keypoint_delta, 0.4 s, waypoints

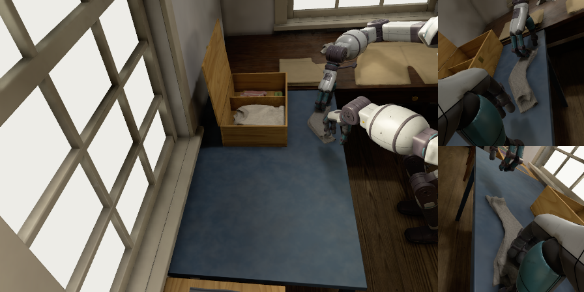R 422 1130 1493, -4 100 -8, -60 -9 -79, 57, tips 21 19 154, 30 97 155, 6 97 155. L 388 1047 1150, 0 100 0, 35 0 -94, 50, tips 21 -23 153, 30 -94 154, 5 -93 154. Base. Camera 1156, -8 67 74, 99 11 0

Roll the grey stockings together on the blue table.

R500504500503501503498500496t500500500i500500500m500500500 L500500500501500496499499505t500500500i500501500 B500500500
